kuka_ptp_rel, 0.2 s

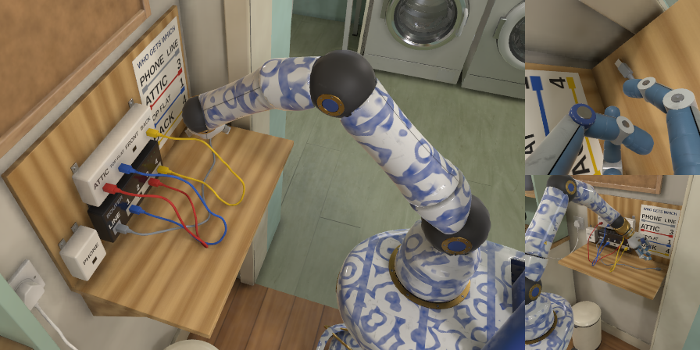R joints -6 37 -16 93 126 -39 101, 633 -212 90, 30 -67 -69, -29 62 -73, 31, tips 0 28 102, 19 10 147, -18 10 147. Torso joints 511. Base. Camera 223 568 827, 22 -65 -73, -95 -33 0

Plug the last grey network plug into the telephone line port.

PTP_REL {A1 1.70, A2 4.48, A3 0.29, A4 -3.80, A5 2.04, A6 -1.34, A7 1.24}
GRIP(30.9)
